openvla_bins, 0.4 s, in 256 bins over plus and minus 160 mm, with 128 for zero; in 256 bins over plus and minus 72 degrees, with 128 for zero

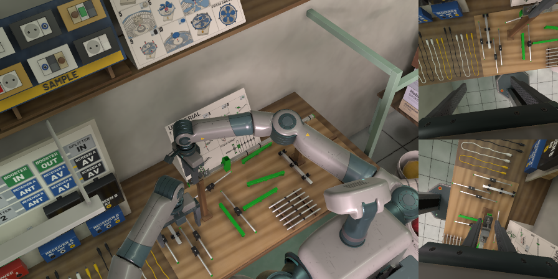R -67 141 1640, 7 64 77, -62 -58 53, 37. L -98 310 1442, 7 64 77, 85 -44 30, 128. Base. Camera 1666, -6 -64 -77

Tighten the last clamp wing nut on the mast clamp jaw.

128 128 128 128 128 128 0 128 128 128 128 128 128 255 128 128 128
